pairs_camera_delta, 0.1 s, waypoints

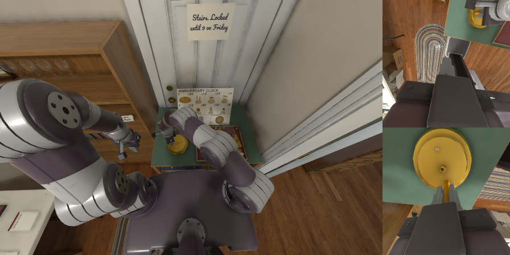R -145 103 908, 1 54 84, 36 78 -51, 17. L -270 102 622, 1 53 85, 100 -4 1, 0. Base. Camera 900, -1 -54 -84

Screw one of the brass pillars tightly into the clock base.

R: position x=+0 y=+0 z=-1 rotation rx=+0.7 ry=+21.2 rz=+33.2 grip=-9 | L: position x=+1 y=+0 z=+0 rotation rx=-0.5 ry=+0.2 rz=+0.4 | base forward=+0 left=+0 turn_left=+0.0
